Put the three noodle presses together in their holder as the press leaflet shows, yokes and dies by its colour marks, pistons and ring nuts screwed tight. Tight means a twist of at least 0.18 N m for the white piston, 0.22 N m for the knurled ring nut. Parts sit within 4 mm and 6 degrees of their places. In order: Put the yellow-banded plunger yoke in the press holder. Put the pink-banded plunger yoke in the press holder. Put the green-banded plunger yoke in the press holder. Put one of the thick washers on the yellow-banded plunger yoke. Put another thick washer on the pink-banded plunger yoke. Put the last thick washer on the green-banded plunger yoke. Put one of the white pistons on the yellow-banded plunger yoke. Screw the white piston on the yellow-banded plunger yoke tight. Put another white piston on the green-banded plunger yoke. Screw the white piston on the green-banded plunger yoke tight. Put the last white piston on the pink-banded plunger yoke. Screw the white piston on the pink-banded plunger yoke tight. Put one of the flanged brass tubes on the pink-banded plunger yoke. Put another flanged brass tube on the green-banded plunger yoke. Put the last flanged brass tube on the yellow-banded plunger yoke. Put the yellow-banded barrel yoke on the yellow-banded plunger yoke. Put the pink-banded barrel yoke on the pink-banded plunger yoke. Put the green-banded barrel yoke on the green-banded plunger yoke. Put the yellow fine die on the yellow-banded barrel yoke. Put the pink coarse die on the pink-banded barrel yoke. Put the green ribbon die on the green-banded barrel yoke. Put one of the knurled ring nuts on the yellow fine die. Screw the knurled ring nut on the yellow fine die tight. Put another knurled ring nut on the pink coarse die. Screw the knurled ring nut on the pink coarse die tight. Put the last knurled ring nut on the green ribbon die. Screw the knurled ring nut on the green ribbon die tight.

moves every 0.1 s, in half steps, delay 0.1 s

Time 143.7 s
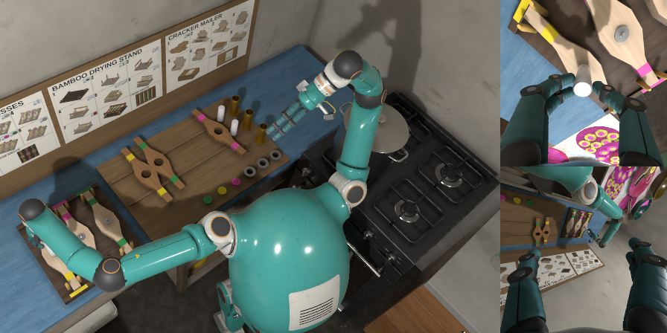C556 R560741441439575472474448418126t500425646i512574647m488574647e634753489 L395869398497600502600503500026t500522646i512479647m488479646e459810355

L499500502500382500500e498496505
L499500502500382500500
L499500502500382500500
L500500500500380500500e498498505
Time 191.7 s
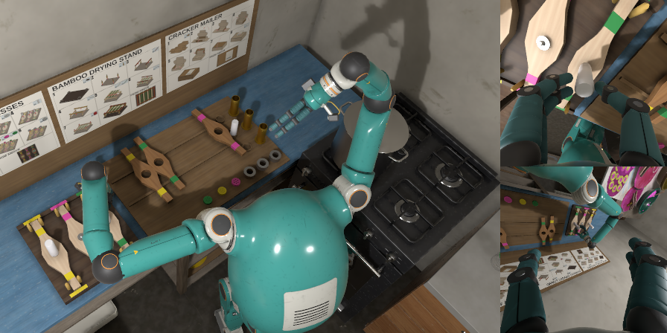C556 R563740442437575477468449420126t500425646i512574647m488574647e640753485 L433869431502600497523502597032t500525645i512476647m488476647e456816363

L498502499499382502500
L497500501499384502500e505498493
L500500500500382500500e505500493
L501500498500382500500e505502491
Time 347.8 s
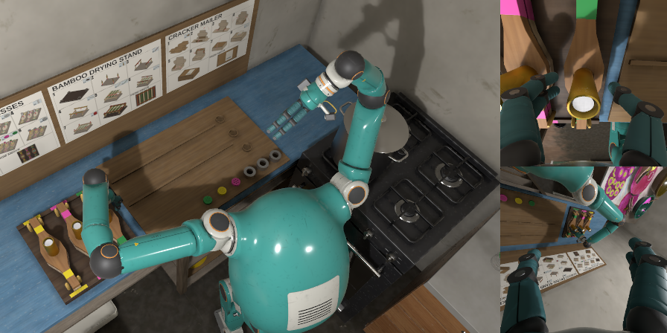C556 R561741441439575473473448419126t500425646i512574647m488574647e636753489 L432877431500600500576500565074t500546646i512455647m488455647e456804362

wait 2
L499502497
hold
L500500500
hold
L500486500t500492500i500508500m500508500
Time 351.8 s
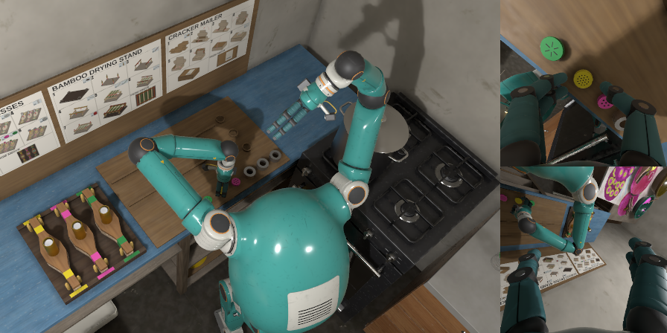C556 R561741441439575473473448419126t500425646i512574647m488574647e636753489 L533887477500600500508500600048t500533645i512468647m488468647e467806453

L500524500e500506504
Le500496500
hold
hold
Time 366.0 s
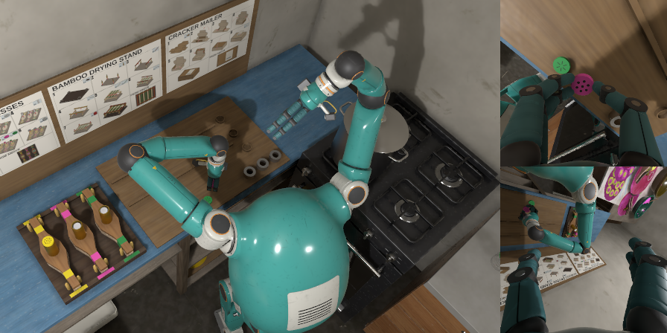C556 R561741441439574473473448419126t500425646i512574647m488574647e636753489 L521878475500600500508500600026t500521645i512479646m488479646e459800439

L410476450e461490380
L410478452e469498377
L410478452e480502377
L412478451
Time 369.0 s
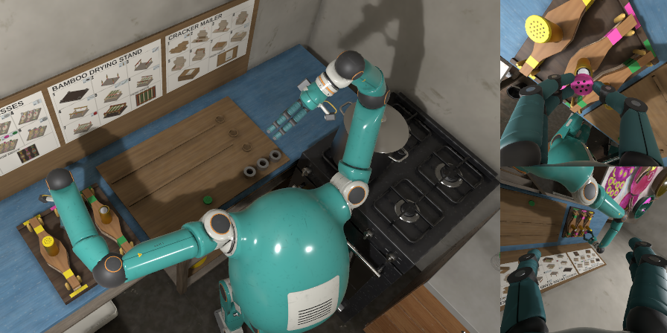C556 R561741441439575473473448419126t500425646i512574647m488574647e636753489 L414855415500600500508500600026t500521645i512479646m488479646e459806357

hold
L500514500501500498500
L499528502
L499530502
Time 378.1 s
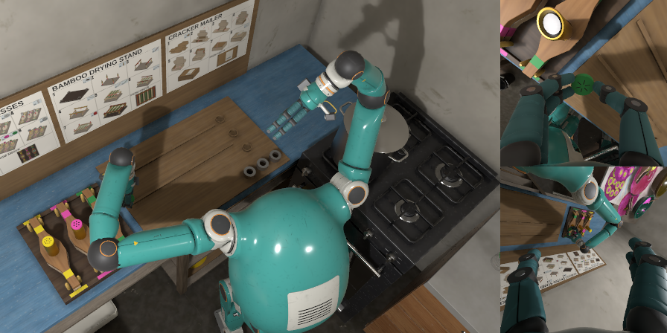C556 R561741441439574473473448419126t500425646i512574647m488574647e636753489 L450859440501600500507500600026t500522645i512479647m488479647e454804367

L417468459
L435484469
L458502481
L480506490
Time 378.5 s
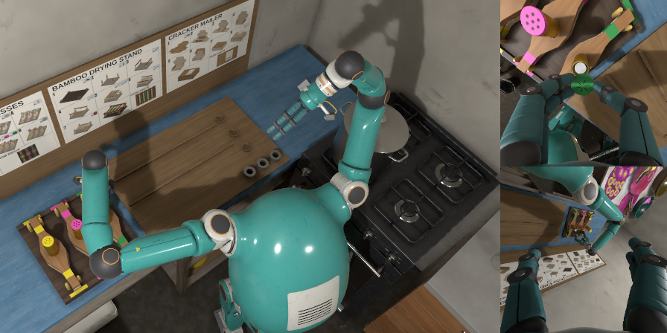C556 R561741441439574473473448419126t500425646i512574647m488574647e636753489 L434854432501600500508500600026t500522645i512479647m488479647e456805362

L494502498
hold
hold
L500514500
L499526502499500497500e497508501
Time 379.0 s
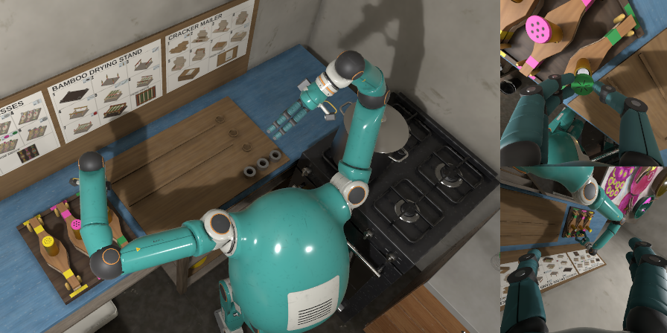C556 R561741441439574473473448419126t500425646i512574647m488574647e636753489 L432855432500600500508500600026t500522645i512479647m488479647e456805362

L499530502
L499526502
L501520498
L501514498
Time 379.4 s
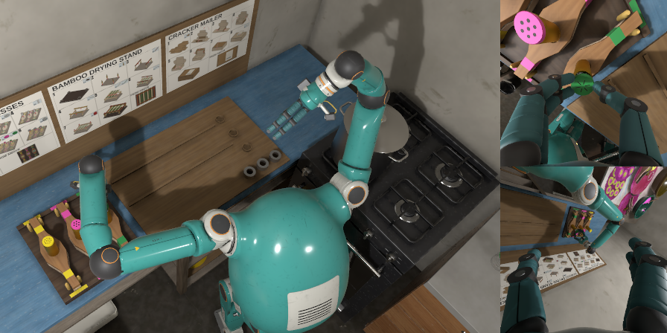C556 R561741441439575473473448419126t500425646i512574647m488574647e636753489 L432861432501600499508501600026t500522645i512479647m488479647e456805362

L500512500
L499510502
L500506500
hold
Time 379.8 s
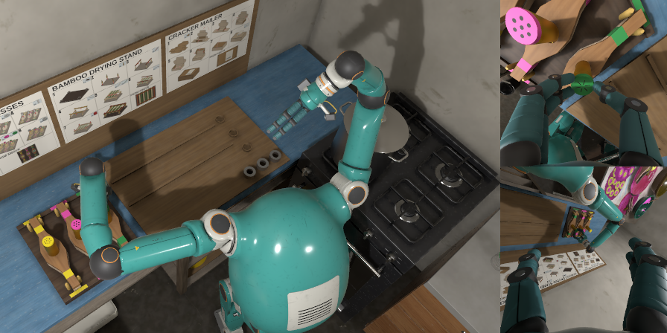C556 R561741441439575473473448419126t500425646i512574647m488574647e636753489 L432863432501600499508501600026t500522645i512479647m488479647e456805362

hold
hold
Lt500493498i500505498m500506498
Lt500501500i500501500m500501500
Lt500502500i500499500m500498500
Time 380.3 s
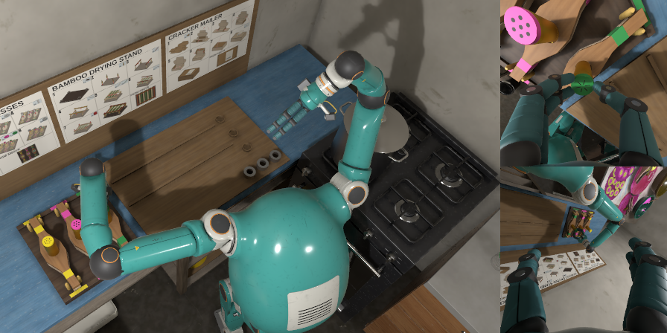C556 R561741441439575473473448419126t500425646i512574647m488574647e636753489 L432864432501600499508501600026t500522645i512479647m488479647e456805362

Lt500502500i500497500m500497500
Lt500503500i500496500m500496500
Lt500507500i500492500m500492500
Lt500508500i500492500m500492500
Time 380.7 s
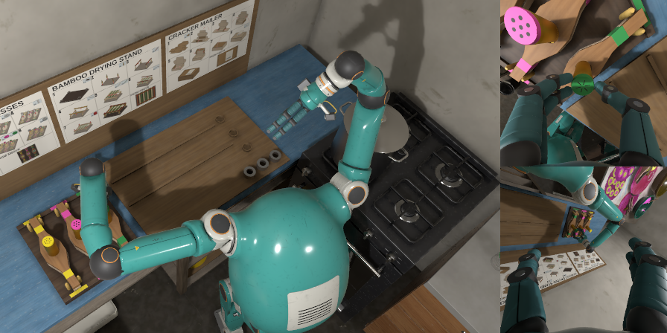C556 R561741441439575473473448419126t500425646i512574647m488574647e636753489 L432864432501600499508500600034t500526646i512475647m488475647e456805362

hold
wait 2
Li500499500
hold
L500492500
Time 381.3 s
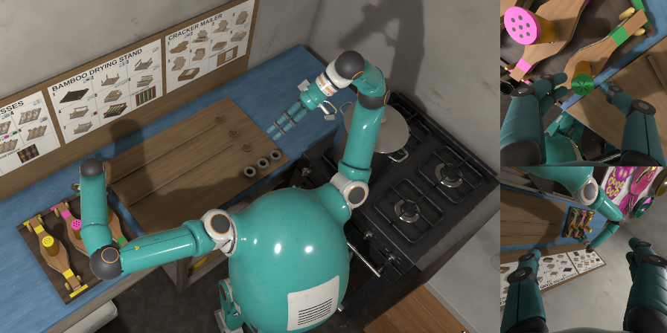C556 R561741441439575473473448419126t500425646i512574647m488574647e636753489 L432864432501600499508500600048t500533646i512468647m488468647e456805362

L500478500
L500468500
L499468502
L499478502
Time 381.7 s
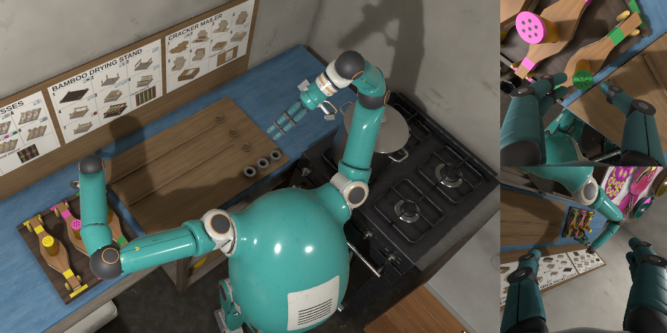C556 R561741441439574473473448419126t500425646i512574647m488574647e636753489 L432859432501600499508500600048t500533646i512468647m488468647e456805362

L500490500
hold
hold
L523502512498496499500t500504500i500496500m500496500
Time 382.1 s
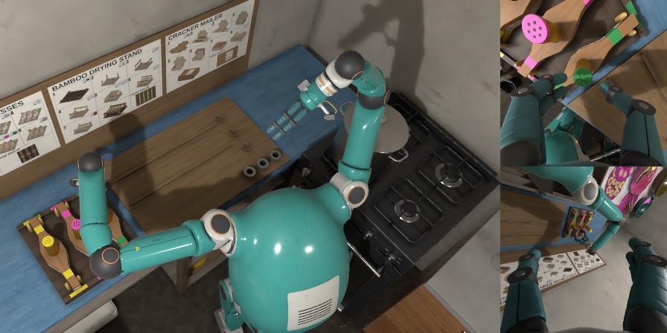C556 R561741441439575473473448419126t500425646i512574647m488574647e636753489 L432856432501600499508500600048t500533646i512468647m488468647e456805362

L549506527498492499500t500506500i500494500m500494500
L572510541500490500500
L589512548500486500500
L597514549500484500500
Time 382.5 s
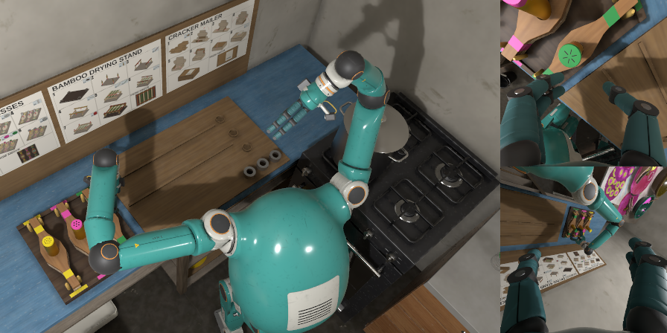C556 R561741441439575473473448419126t500425646i512574647m488574647e636753489 L445858438501600499501501600058t500538646i512463647m488463647e455804365

L595516548500484500500
L596516551500484500500
L594516550500484500500
L596516551501486498500
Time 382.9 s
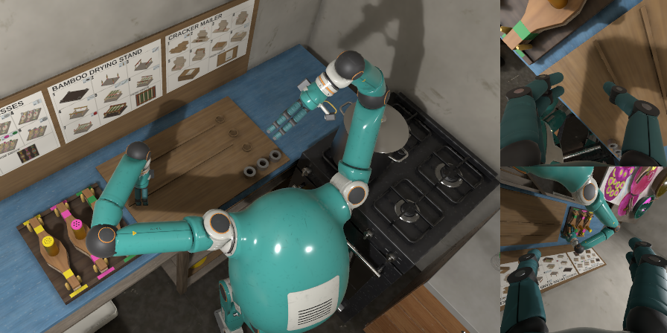C556 R561741441439575473473448419126t500425646i512574647m488574647e636753489 L466861450500600499489501599059t500539646i512462647m488462647e451802376

L595516553501486498500e487484588
L595516553500484500500
L596516551502484501500
L596518551502484501500
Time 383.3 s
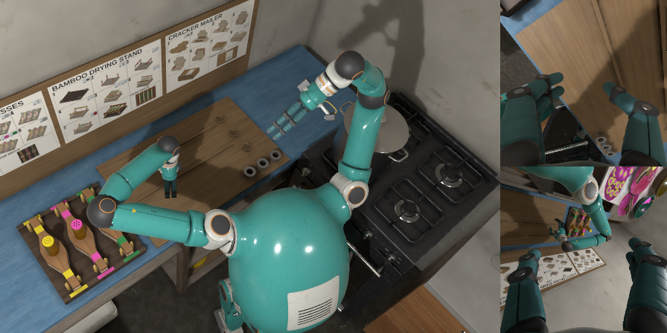C556 R561741441439575473473449419126t500425646i512574647m488574647e636753488 L487865461500600499478501598059t500539646i512462647m488462647e449799396

L594516550500484500500
L594516550501484498500e529486614
L594516550501484498500e540486612
L595516553502484501500e548492613
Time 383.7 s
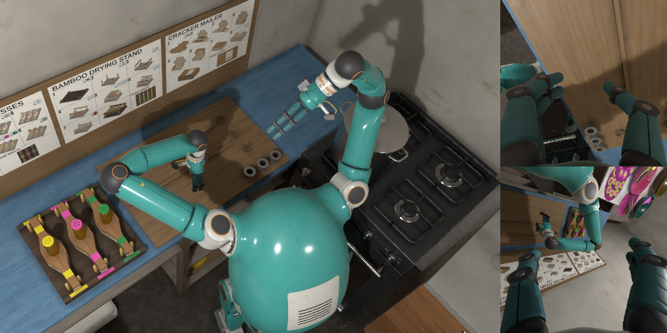C556 R561741441439575473472449419126t500425646i512574647m488574647e636753489 L509869472500600499466501594059t500539646i512462647m488462647e453796421

L593516552502484501500e557498608
L593516552501484498500e563496598
L594518550501484498500e570502592
L596516551502486501500
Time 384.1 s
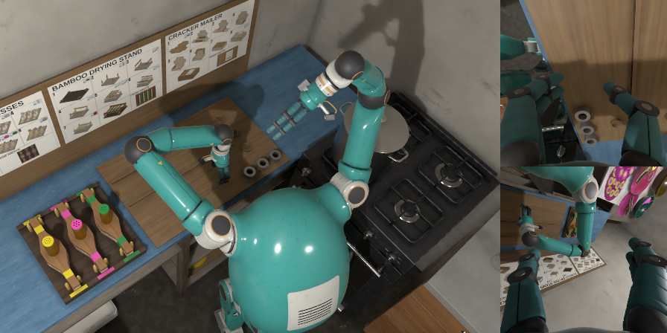C556 R561741441439575473472448419126t500425646i512574647m488574647e636753489 L530872484500600499455501589059t500539646i512462647m488462647e465795446

L596516551502486501500
L594516550500484500500
L587518547501486498500
L563522535503490499500
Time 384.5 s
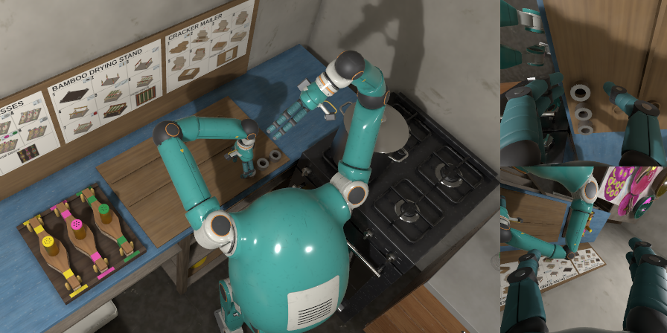C556 R561741441439575473473448419126t500425646i512574647m488574647e636753488 L551876495500600499445501584059t500539646i512462647m488462647e484797464

L539526521503494499500
L518518510
hold
hold
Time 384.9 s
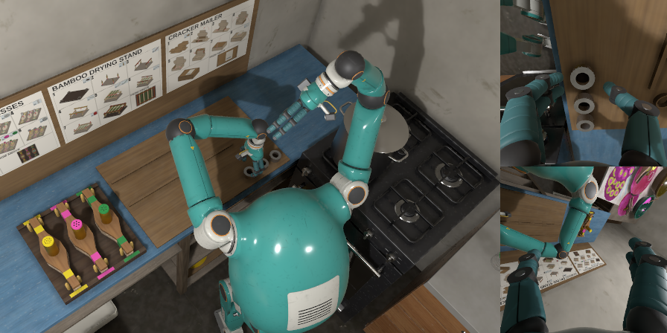C556 R561741441439575473473448419126t500425646i512574647m488574647e636753488 L558880499500600500442500581059t500539646i512462647m488462647e493801470

hold
L500500500
L502504501
L506524502
L508544506
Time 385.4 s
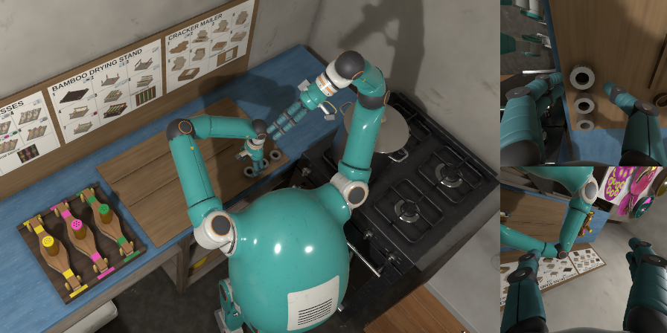C556 R561741441439575473473448419126t500425646i512574647m488574647e636753489 L558881499500600500442500581059t500539646i512462647m488462647e493801470

L507550505e512522512
L501542503
L501526498
hold
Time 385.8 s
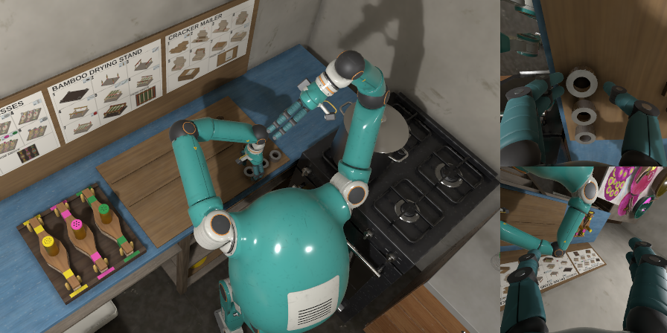C556 R561741441439574473473448419126t500425646i512574647m488574647e636753489 L559890500500600500442500581059t500539646i512462647m488462647e496806473

hold
hold
Lt500495500i500505500m500505500
hold
Lt500495500i500505500m500505500
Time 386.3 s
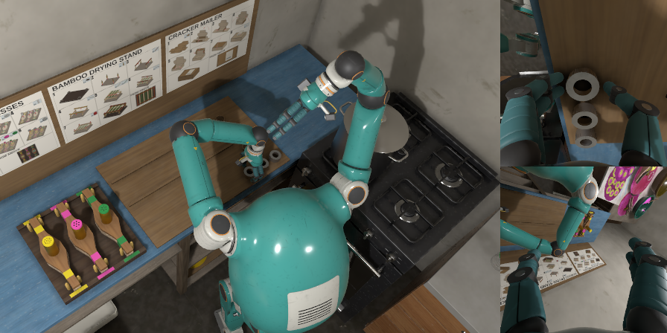C556 R561741441439575473473448419126t500425646i512574647m488574647e636753489 L560891500500600500442500581058t500538646i512463647m488463647e496806473

Lt500495500i500505500m500506500
Lt500495500i500505500m500506500
Lt500495500i500505500m500506500
Lt500495500i500505500m500506500
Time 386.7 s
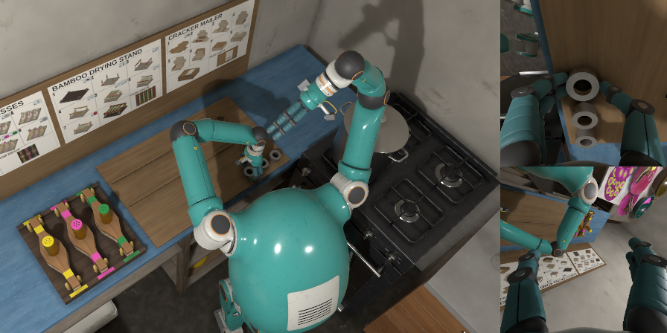C556 R561741441439575473473448419126t500425646i512574647m488574647e636753489 L560891500500600500442500581045t500531646i512469647m488470647e496806473

Lt500497499i500502499m500503499
Lt500490497i500507498m500508497
Lt500483495i500512497m500513496
L496488498500498500500t500481494i500513497m500514496
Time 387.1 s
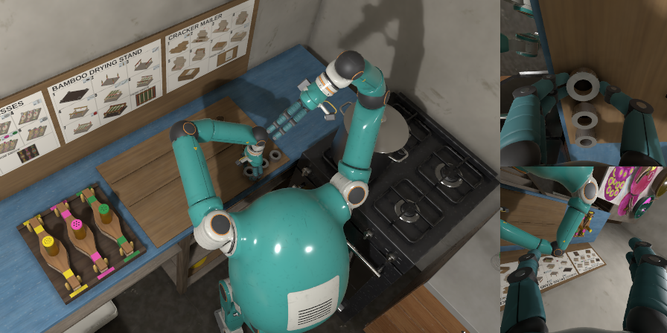C556 R561741441439575473473448419126t500425646i512574647m488574647e636753489 L560891500500600500442500581041t500529645i512472646m488472647e496806473

L489466495500494500500i500514496m500515496
L468456482500484500500
L442464463499468502500i500514497
L423472451499458502500
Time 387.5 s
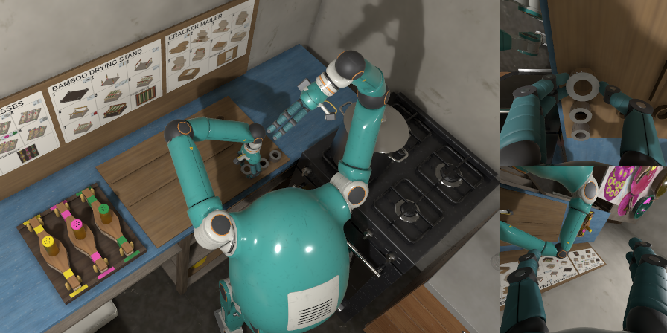C556 R561741441439574473473448419126t500425646i512574647m488574647e636753489 L554884497500600500435500576040t500529645i512472646m488472647e492802470

L415476449500456500500
L415478449500456500500
L414478447498454499500e432476424
L416478448498454499500e435476417
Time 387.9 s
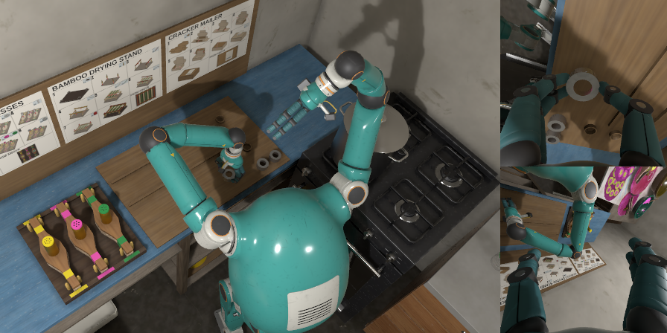C556 R561741441439574473473448419126t500425646i512574647m488574647e636753489 L536879486500600501413500549040t500529645i512472647m488472647e475796457

L416478448499454502500
L416480448499454502500
L415480449497456501500
L415478449497456501500
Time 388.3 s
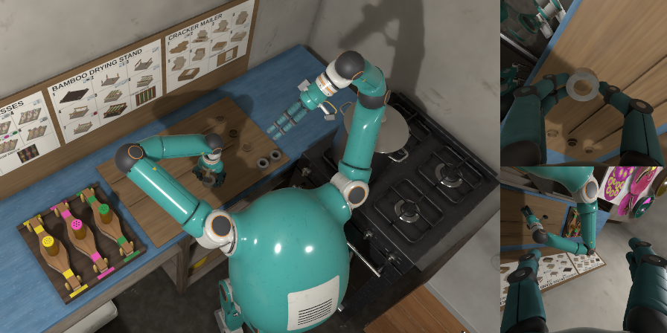C556 R561741441439574473473448419126t500425646i512574647m488574647e636753489 L517875474500600501401500516040t500529645i512472647m488472647e460793437

L416478448500454500500
L416478448500454500500
L415478449499456502500
L415478449499456502500
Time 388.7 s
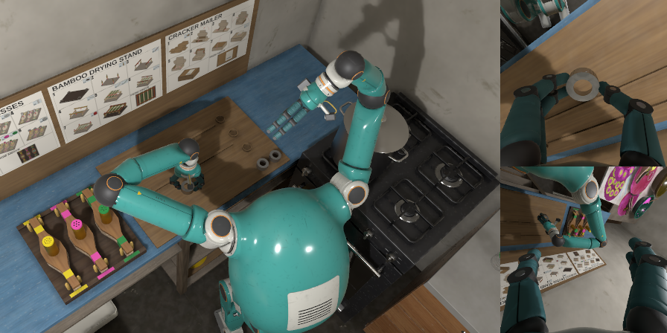C556 R561741441439574473473448419126t500425646i512574647m488574647e636753489 L498870462501600501402501481040t500529645i512472647m488472647e451795411

L415478449497456501500
L417478450497456501500
L417478450499454502500
L416480448499454502500
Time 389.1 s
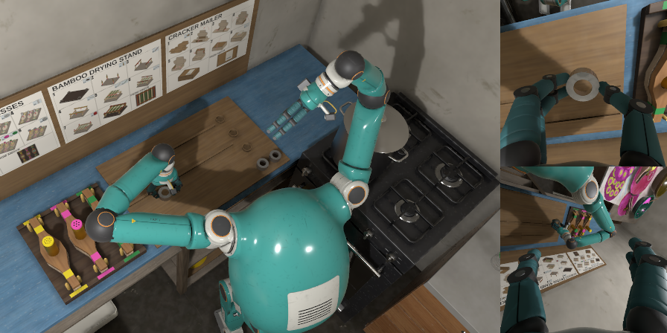C556 R561741441439574473473448419126t500425646i512574647m488574647e636753489 L479865451500600500414500449040t500529645i512472647m488472647e449800386

L415480449500456500500e519534419
L415478449500456500500
L415478449499454502500
L415478449499454502500
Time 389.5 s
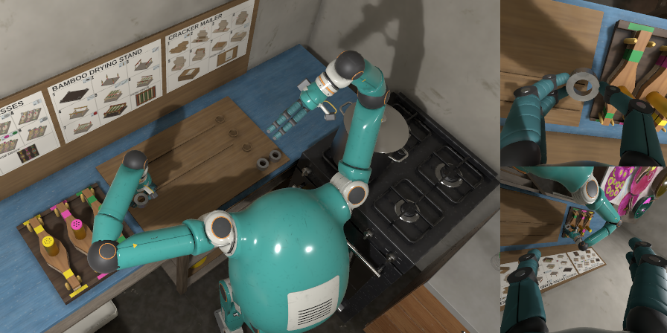C556 R561741441439574473473448419126t500425646i512574647m488574647e636753489 L460860439501600501437501423040t500529645i512472647m488472647e453807367

L417478450499456502500e518518462
L415480449499456502500e516518468
L415484449499454502500e514508478
L413486449497454501500e512496481
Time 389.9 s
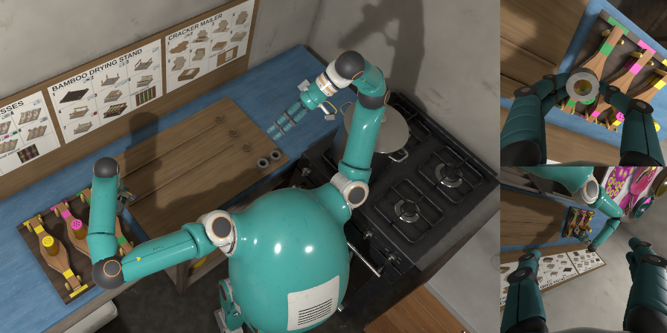C556 R561741441439574473473448419126t500425646i512574647m488574647e636753489 L441856428500600501467501406040t500529645i512472647m488472647e458811357

L416486448497456501500e509490489
L417486450499456502500
L415488449499454502500
L413486449499454502500
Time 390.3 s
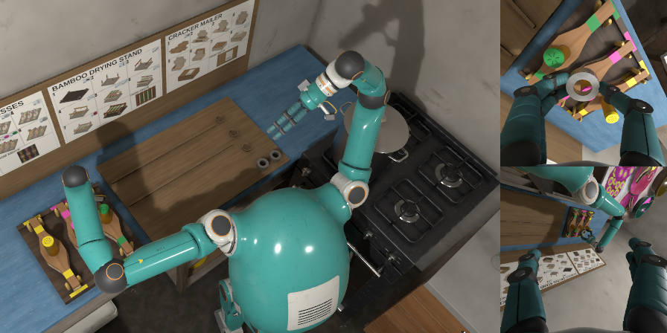C556 R561741441439574473473448419126t500425646i512574647m488574647e636753489 L422853416501600500502500400040t500529645i512472647m488472647e460809354

L415486449499456502500e493496512
L415488449499456502500e487496521
L418490453499456502500e488492523
L432496461499464502500e488492523
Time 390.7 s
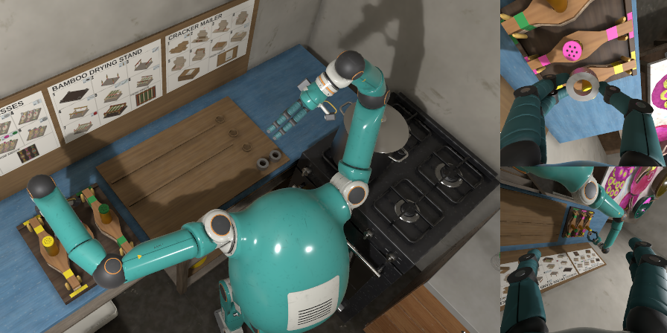C556 R561741441439574473473448419126t500425646i512574647m488574647e636753489 L403850405501600500535500406040t500529645i512472647m488472647e459808357

L451508471499476502500
L472514484499486502500
hold
hold
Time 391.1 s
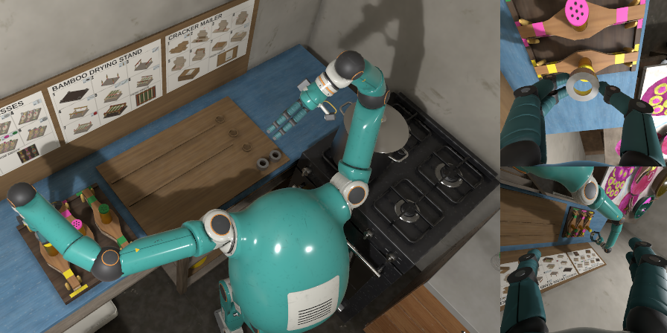C556 R561741441439575473473448419126t500425646i512574647m488574647e636753489 L394852399501600500551500414040t500529645i512472647m488472647e456806361

L500498500499500502500
L500500500
hold
L501508498
